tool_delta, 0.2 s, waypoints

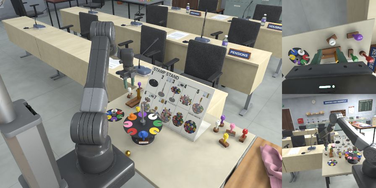R -92 743 1231, 0 100 -1, 75 1 66, 48. Base. Camera 850, -1 55 83, 100 2 0

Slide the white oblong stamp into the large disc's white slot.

R521515512500501488500 B500499500
